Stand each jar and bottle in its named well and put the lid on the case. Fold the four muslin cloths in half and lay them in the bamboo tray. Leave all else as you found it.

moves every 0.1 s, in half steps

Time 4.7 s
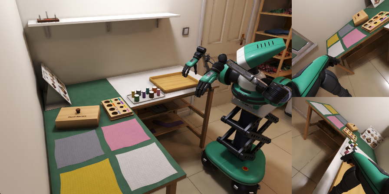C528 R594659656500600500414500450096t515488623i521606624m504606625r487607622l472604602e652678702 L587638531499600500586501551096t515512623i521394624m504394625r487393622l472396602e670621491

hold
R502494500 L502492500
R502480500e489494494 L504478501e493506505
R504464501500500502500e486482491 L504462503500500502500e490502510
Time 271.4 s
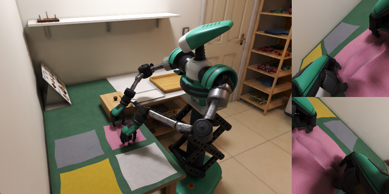C528 R451698532500600500417500444029t515516624i515577626m506544574r490540566l479539560e497641627 L472698489500600500595500533029t515484624i515423625m507456574r490460566l479461560e568651450

L502504500
hold
L500504500
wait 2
Rt500503500i500497500 Lt500497500i500502500
Rt500509500i500491500 Lt500491500i500508500
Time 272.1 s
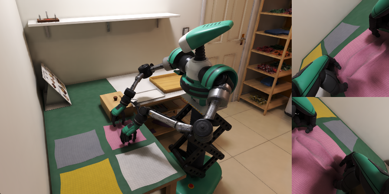C528 R451698532500600500417500444029t515516624i515577625m506544574r490540566l479539560e497641627 L472698489500600500595500533029t515484624i515423625m507456574r490460566l479461560e568651450

Rt500512500i500488500 Lt500488500i500511500
R500504500t500513500i500487500 Lt500488500i500512500
Rt500501500i500490500 Lt500489500i501512500
Rt502516496i502487496m500500499r500500498l500500499 Li501511500
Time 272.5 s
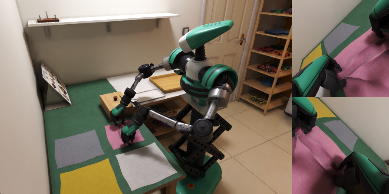C528 R452698533500600500417500444018t514521625i515565626m506544574r490540566l479539560e497641627 L472698489499600500595501533014t515472625i515430626m507456574r490460566l479461560e568651450

Rt503530491i504477490m500500497r500500497l501500497 Lt501489497i502515496m500500499r500500498l500500499
Rt504538486i506472486r500500497 Lt502477491i504528490m500500497r500500497l500500497
Rt503525490i504481491m500500497r500500497l501501497 Lt503470487i506533485r500500497
Rm500500497r500500497l501501497 Lt503476489i505523489m500500497r500500497l501500497
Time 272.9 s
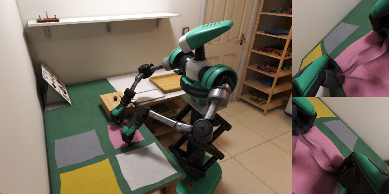C528 R451698532500600500417500444000t516536622i517551621m506544571r490540563l479539557e497641627 L472699489500600500595500533000t516460622i517445623m507456571r490460564l479461557e568652450

Rt503524490i504482491m500500497r500500497 L500502500m500500497r500500497
Rt503525489i504481490m500500497r500500497l500500498 Lm500500497r500500497l501499498
Rt503526489i504480490m500500497r500500497l500500498 Lt502479491i504521491m500500497r500500497l500500498
Rt502523491i503482492m500500497l500500498 Lt502484493i503517493m500500497l500500498
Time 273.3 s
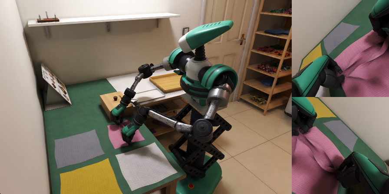C528 R451698532500600500417500444000t516536622i517551622m506544568r490540560l479540554e497641627 L472699489500600500595500533000t516459622i516445623m507456568r490460561l479460555e567652450

Rt502520492i503484493m500500497r500501498l500501498 Lt502484494i503516494m500500497r500499497l500500498
Rt501519493i502485494m500500497 Lt502485494i503515494m500500497l500499498
R500502500t501518494i502486495r500501499l500501499 L500500500t501485495m500500497
R500498500t501517494i501487494m500501498r499501499l500501499 L500496500m500499498r500499499l500499499
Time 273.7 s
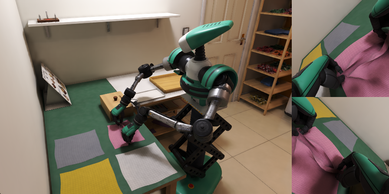C528 R451698532500600500417500444000t516537623i522551624m506544564r491541557l479541552e497641627 L472698489500600500594500533000t516460623i518445624m507456564r490459558l479460552e567652450

R500494500i497487494 L500492500t500486495r500499499l500499499
R500490500t502515495r499501499 L500488500i501514494
R500484500t503515495r500501499 L500484500r499499499l500499499
R502480500r500502499 L500480500
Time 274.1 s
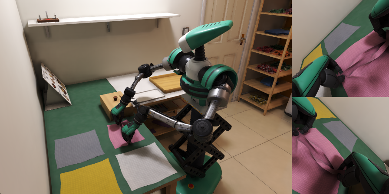C528 R451697532500600500417500444000t511538623i517552624m506545563r490542557l478542551e497641627 L472697489500600500595500533000t516460623i517445624m507455563r490458557l478459551e567651449

R500478502 L500476500r500499499
R500474500t505514495 L500474500
R500470500i502487494 L500472500
R500468500 L502468500
